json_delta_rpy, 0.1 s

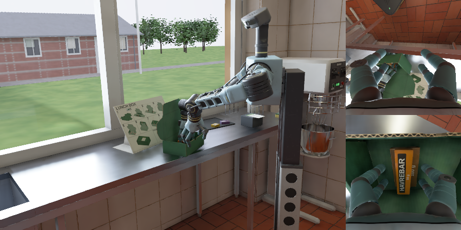R 464 -57 967, 0 0 -100, 32 95 0, 73, tips 19 -45 131, 19 45 131, -19 45 131, -19 -45 131. L 369 270 1091, 8 -47 -88, 73 63 -27, 70, tips 19 43 131, 19 -43 131, -19 -43 131, -19 43 131. Base. Camera 162 1661 1553, 21 -95 -24, -98 -21 -4

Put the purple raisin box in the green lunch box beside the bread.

{"right": {"position": {"x": 0.0, "y": 0.1, "z": 12.5}}, "left": {"grip": 0.63}}
